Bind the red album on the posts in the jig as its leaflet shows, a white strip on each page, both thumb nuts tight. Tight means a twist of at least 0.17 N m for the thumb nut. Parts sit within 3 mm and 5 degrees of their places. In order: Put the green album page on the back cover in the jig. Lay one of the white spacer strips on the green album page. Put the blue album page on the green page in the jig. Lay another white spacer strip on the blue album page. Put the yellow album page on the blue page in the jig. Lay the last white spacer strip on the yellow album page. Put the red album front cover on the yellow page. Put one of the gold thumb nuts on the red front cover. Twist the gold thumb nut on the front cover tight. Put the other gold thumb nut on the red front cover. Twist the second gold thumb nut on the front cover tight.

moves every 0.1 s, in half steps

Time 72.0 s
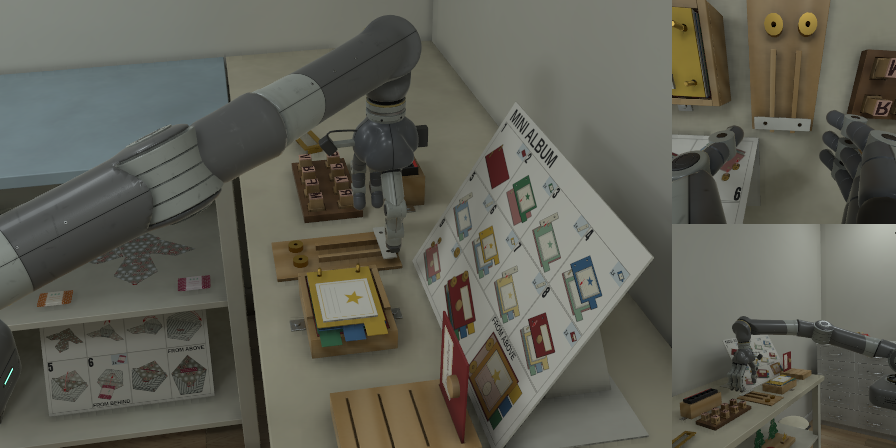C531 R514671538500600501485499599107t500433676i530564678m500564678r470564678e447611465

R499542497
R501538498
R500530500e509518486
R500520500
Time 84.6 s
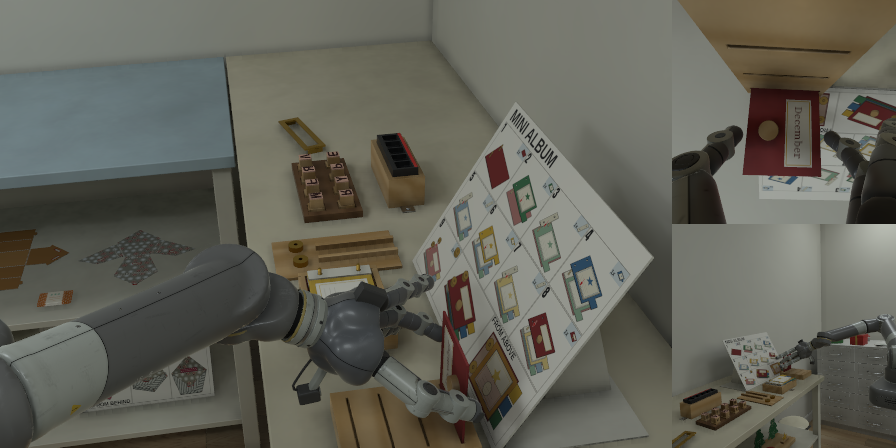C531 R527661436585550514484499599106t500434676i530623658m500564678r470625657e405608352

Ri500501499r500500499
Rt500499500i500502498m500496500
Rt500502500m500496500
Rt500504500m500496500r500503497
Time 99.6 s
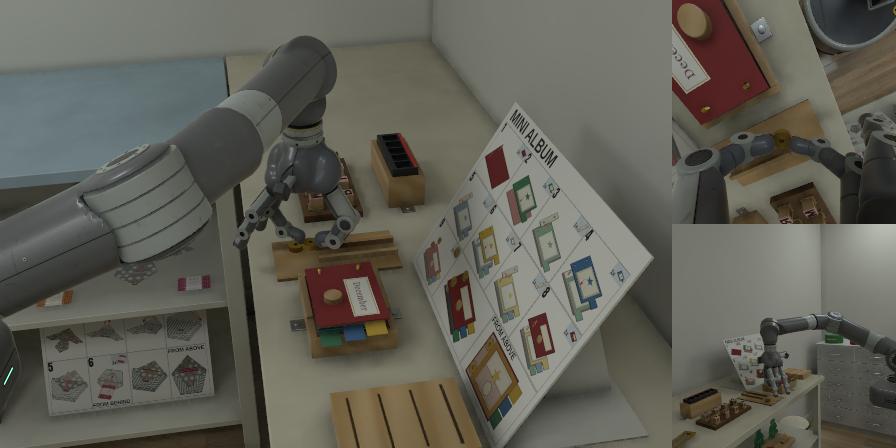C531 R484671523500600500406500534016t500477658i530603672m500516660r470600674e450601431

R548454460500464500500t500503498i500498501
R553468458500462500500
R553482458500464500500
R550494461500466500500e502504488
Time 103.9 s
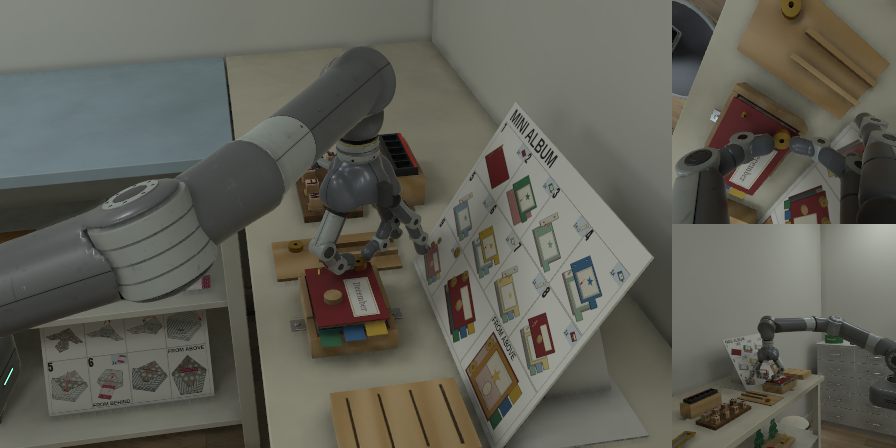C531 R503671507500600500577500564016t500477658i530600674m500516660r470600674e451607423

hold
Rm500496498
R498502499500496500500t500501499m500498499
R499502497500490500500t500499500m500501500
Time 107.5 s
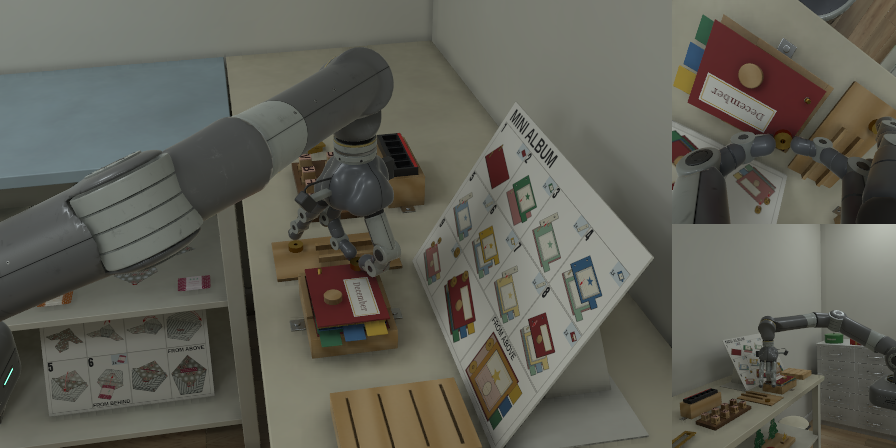C531 R502671507500600500447500585017t500478658i530618662m500518659r470619662e448600424

R500502500500594500500t500503499e503506499
R500502500500596500500r500499500
R501502498502596501500r500499500e503506497
R501502498500596500500
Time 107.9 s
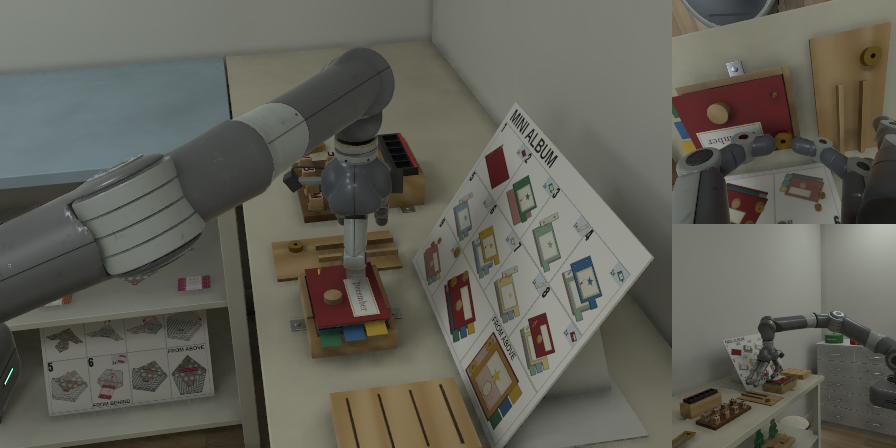C531 R502671507500600500517500599017t500478658i530616663m500519660r470616664e449600424

R500502500500596500500i500500501e503506499
R500502500500596500500
R500502500502588501500e505508497
R500502500500554500500i500500499r500500501
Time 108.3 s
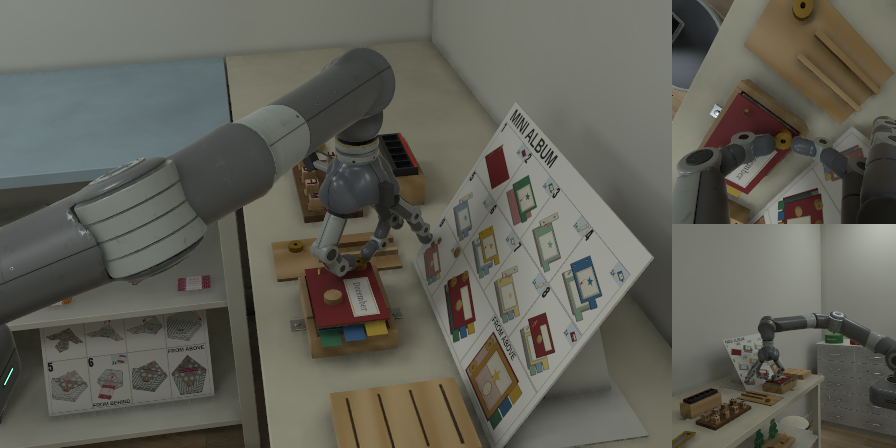C531 R502671507500600500575500566017t500478658i530616664m500519660r470615664e449601424

R500502500500518500500i500502498
Ri500501499
Ri500499501
Rt500502499m500497499
R500502500500494500500t500501500i500499500m500499500
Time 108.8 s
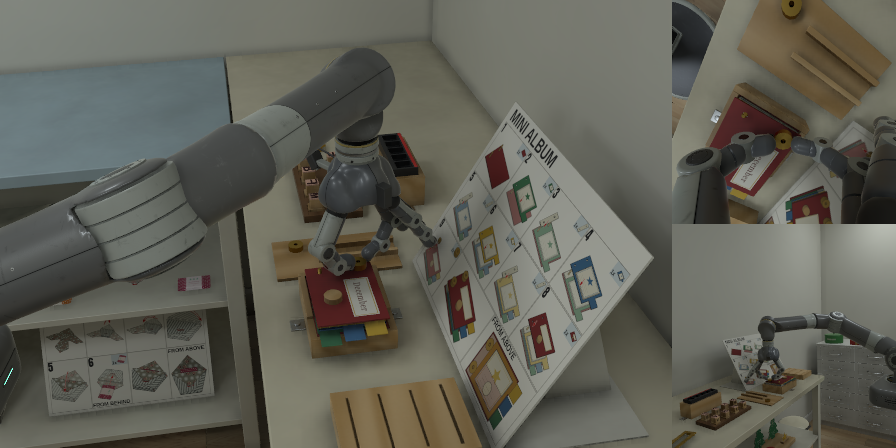C531 R502671507500600500577500563017t500478658i530616664m500519660r470615665e449601424

R500502500500484500500t500499500i500501499m500501500
R500502500500452500500t500497500m500502500r500501500
R500502500500420500500t500496500m500503500e500498500
R498500499500406500500t500497500m500503500
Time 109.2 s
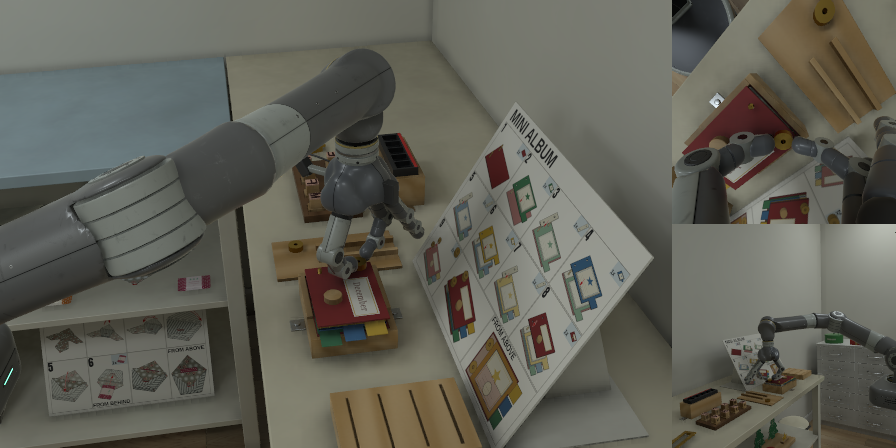C531 R502671507500600500551500586021t500476658i530617663m500520660r470617664e449601424

R498500499500404500500i500502498r500502498e498498499
R500498500500404500500i500504497r500503497
R500500500500404500500i500505496m500501500r500503497e499498502
R500498500500404500500i500505496r500504497
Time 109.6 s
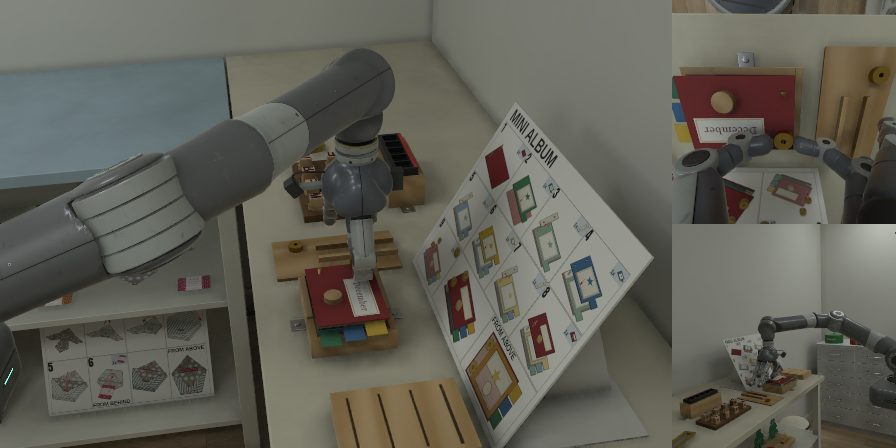C531 R502671507500600500480500598024t500474657i530621660m500522660r470613667e449600424

R498500499500404500500r500506495e498498499
R498500499500404500500r500507495
R498500499500406500500i500502499r500505496e500498500
R500498500501406498500r500505496
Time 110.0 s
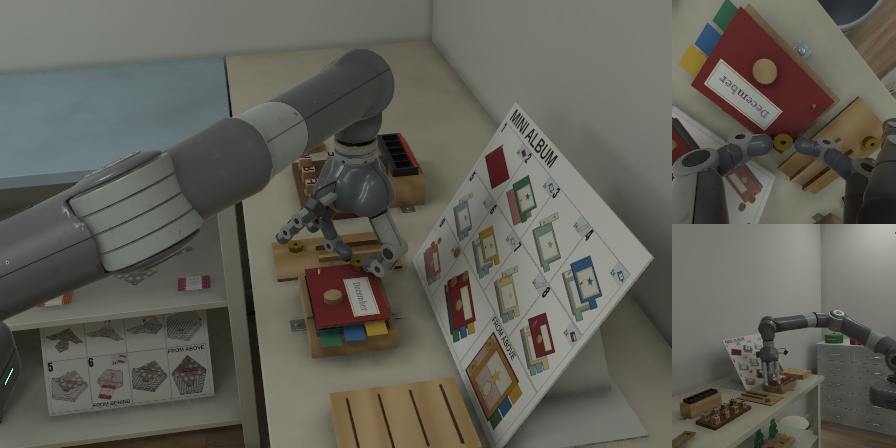C531 R502671507500600500419500559025t500474657i530624657m500523660r470618663e448600424

R501500498501404498500r500506494e499496497
R501500498500404500500
R500500500500406500500i500502498r500504496e499500502
R500500500500430500500r500503497
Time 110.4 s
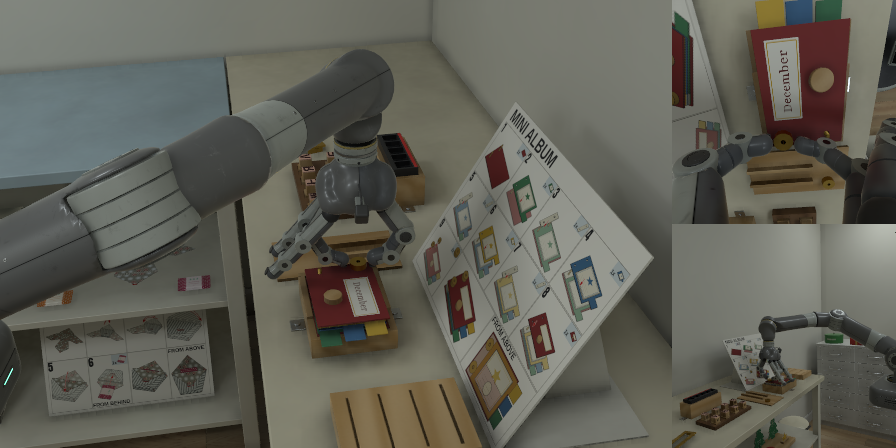C531 R502671507500600500401500490025t500474658i530623659m500523660r470620661e448599424

R500500500500470500500r500503497
R500498500
Rr500503497
Rt500501500i500502498r500506495
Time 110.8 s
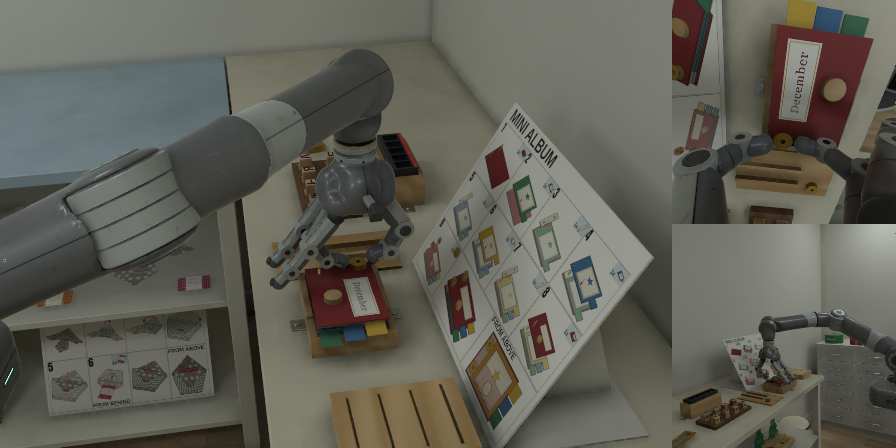C531 R502671507500600500403500476025t500474658i530623659m500523660r470618663e448599424

R500500500500502500500t500505500m500496500
R500500500500506500500
R500500500500532500500i500502498m500496500r500503497
R500500500500568500500t500499500m500500501e504504501
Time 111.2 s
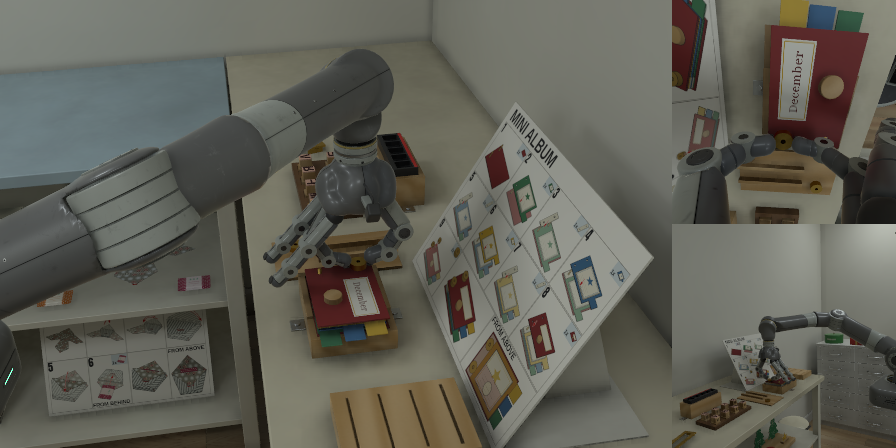C531 R502671507500600500401500487018t500478658i530622659m500519660r470624658e448598424

R497500501500590500500t500501499i500501499m500496498r500499500
R500502500500596500500i500500499r500499500e504506501
R500500500500596500500t500503499i500499500r500499500
R500500500500596500500m500496499e502504501
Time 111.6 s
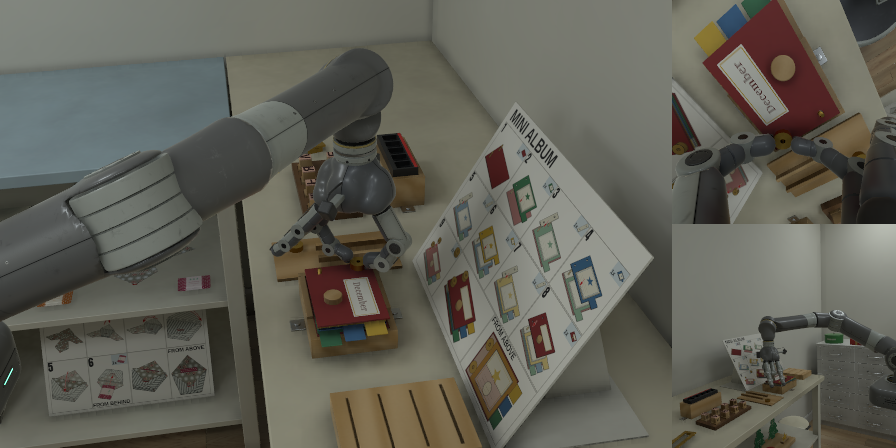C531 R502671507500600500417500555017t500477657i530618663m500518659r470617664e448599424

R500502500500596500500i500502498r500503497
R500502500499596502500e503506499
R500502500499596502500r500505496
R500502500500594500500e503506499
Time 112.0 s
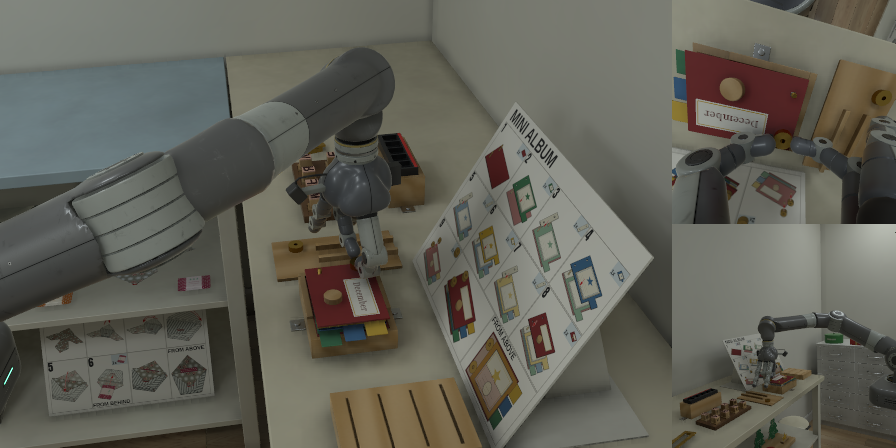C531 R502671507500600500476500597017t500477658i530616665m500518659r470615665e449600424

R500502500500594500500
R500502500500596500500e501506496
R500502500500596500500
R498502499500596500500i500504497r500502498e502506494
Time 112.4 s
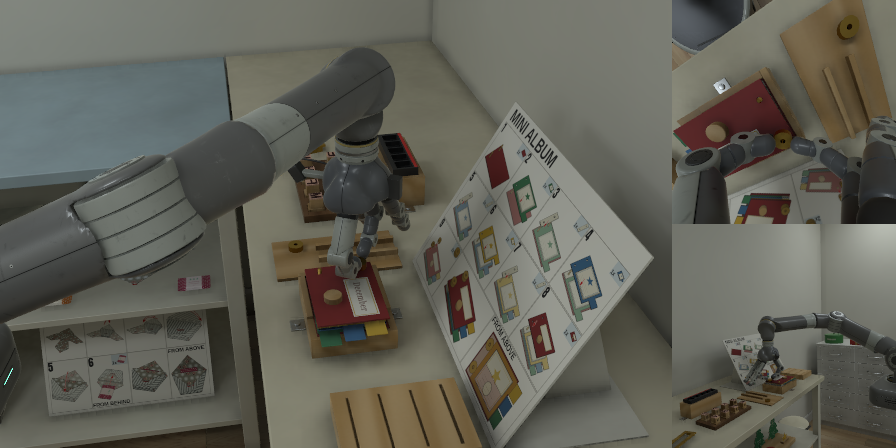C531 R502671507500600500547500588017t500477658i530616665m500518659r470618663e449601424

R498502499500584500500
R498502499502546501500
hold
R498502499500500500500
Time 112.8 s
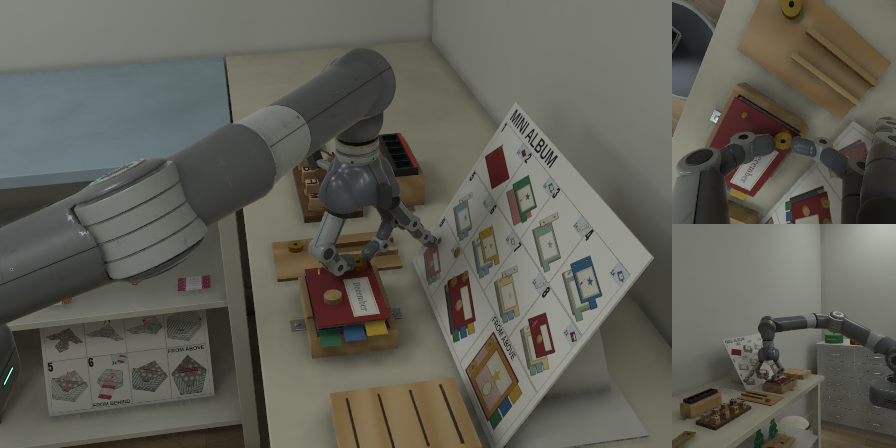C531 R502671507500600500577500563017t500478658i530619662m500518659r470615665e449601423

hold
R500500500500500500500
hold
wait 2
R500502500500494500500m500497499r500503497
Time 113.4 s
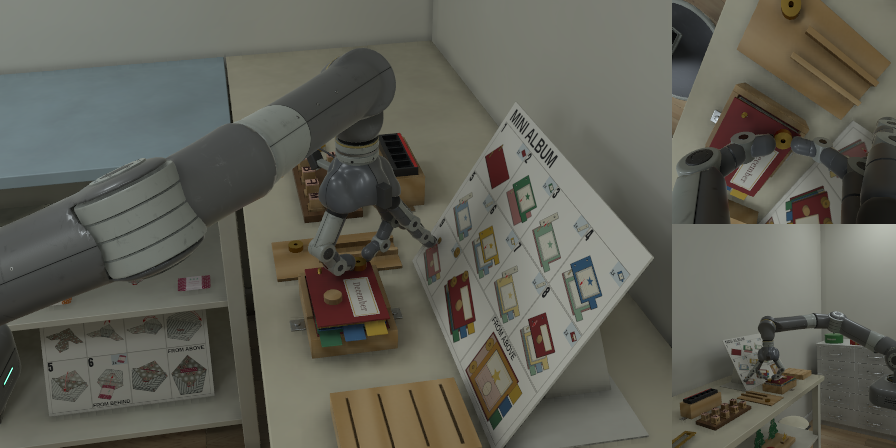C531 R502671507500600500577500563017t500478658i530619662m500518659r470615665e449601423

R497502501500484500500t500501500m500499500r500501499
R497502501500454500500t500499500m500501500r500501500
R498502499500420500500t500497500m500502500e499498502
R500502500500406500500t500496500m500503500
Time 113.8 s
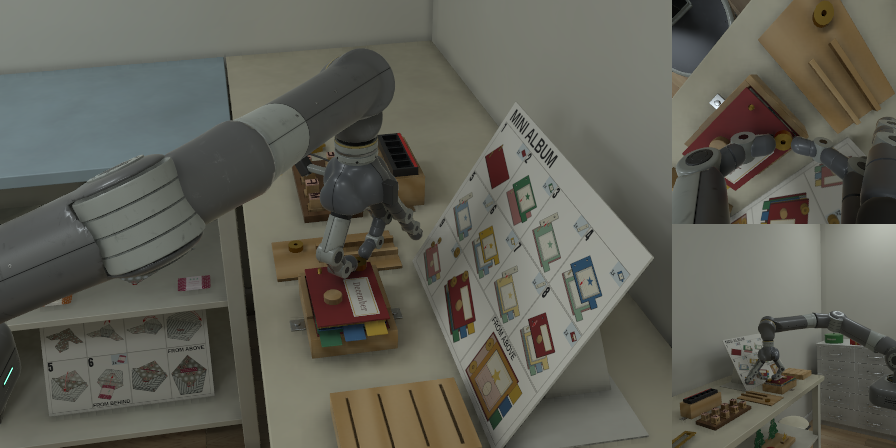C531 R502671507500600500551500586018t500477658i530619662m500519659r470614666e449601424

R500500500500404500500t500497500m500503500r500501500e499498502
R498498499500404500500r500498502
R498500499500404500500i500502498r500504497e500498500
R500500500501404498500i500504497m500501500r500506495
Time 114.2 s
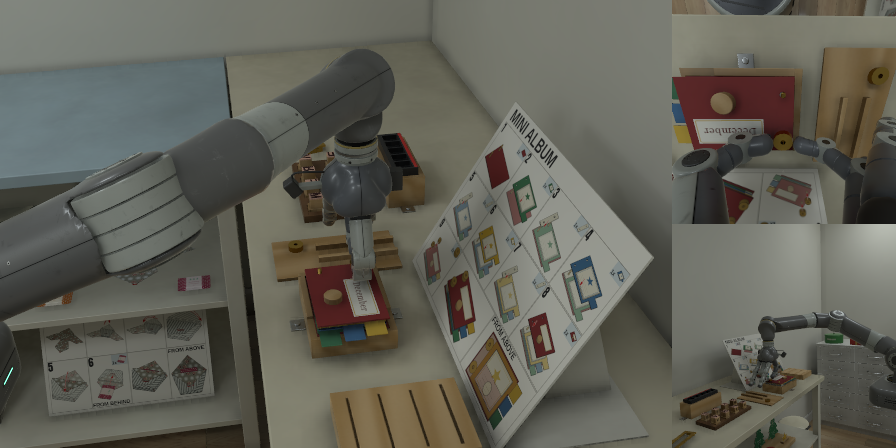C531 R502671507499600500480500598024t500475657i530620662m500522660r470615665e449600424

R500500500501406498500i500504496r500507494e498496499
R498500499498406499500i500505496r500506495
R500500500498404499500e499498504
R500498500500404500500r500505496
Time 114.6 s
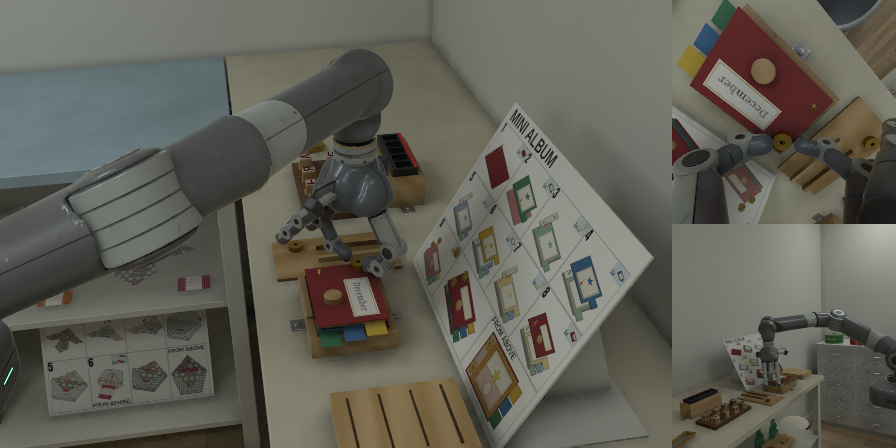C531 R502671507500600500419500559025t500474657i530624658m500523660r470622660e448599424

R501500498500404500500r500503497e501500498
R501500498500404500500t500501500
R500500500500406500500e498500499
R500498500500430500500
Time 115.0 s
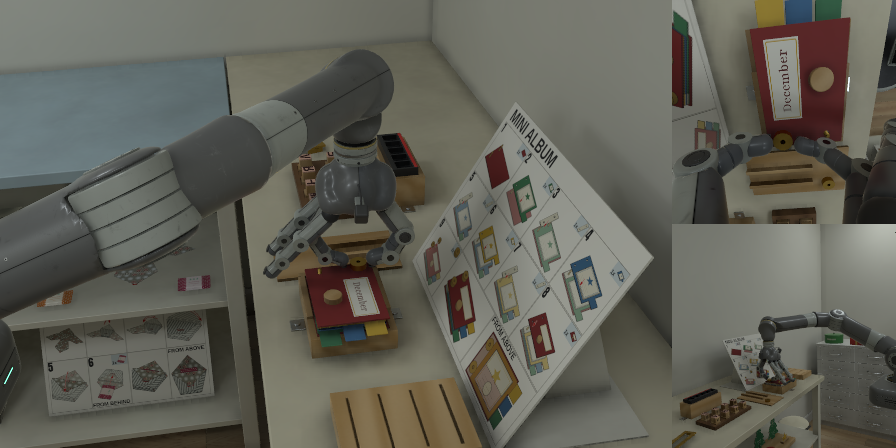C531 R502671507500600500401500490024t500475657i530625657m500523660r470624657e448599424

R498498499500470500500
R500500500
hold
hold
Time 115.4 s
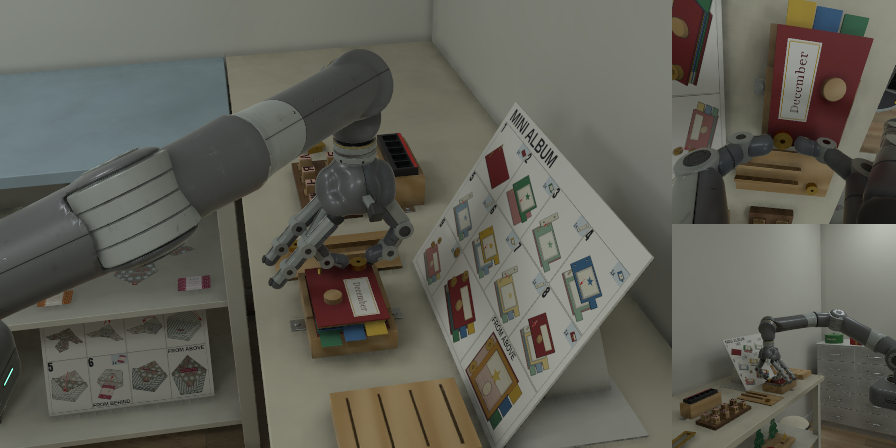C531 R502671507500600500403500476024t500475657i530624657m500523660r470624657e448599424

R500500500500502500500t500505500m500496500
R500500500500506500500
R500500500500532500500m500496500
R500500500500568500500t500500499m500499500e503502499
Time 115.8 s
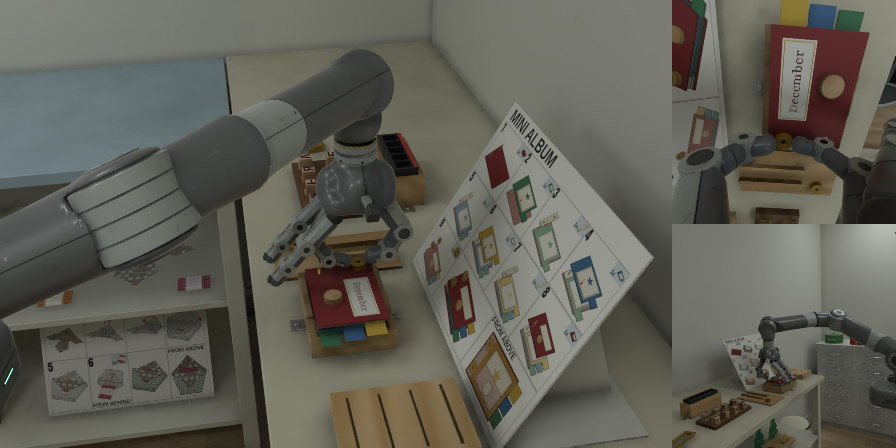C531 R502671507500600500401500487017t500478658i530624657m500519660r470624657e448598424

R498500499500590500500t500501499i500497502m500497498r500497503
R498502499500596500500t500502499i500496503m500496498r500495504e503506499
R500500500500596500500i500495504r500494505
R500500500500596500500t500503499i500496504r500497503e503506499
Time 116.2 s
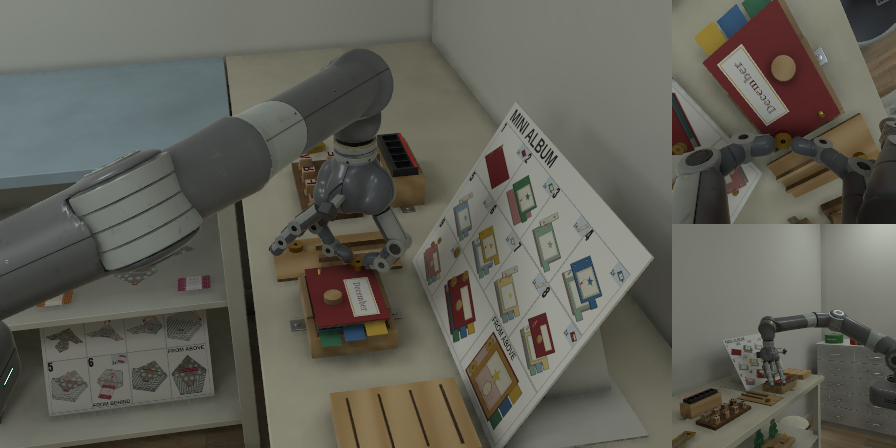C531 R502671507500600500416500555017t500478657i530621660m500518659r470620661e448599424

R500502500500596500500i500496503r500497502
R500502500500596500500r500497502
R500502500500596500500i500499501r500498501e503504499
R500502500500594500500i500499500r500499501
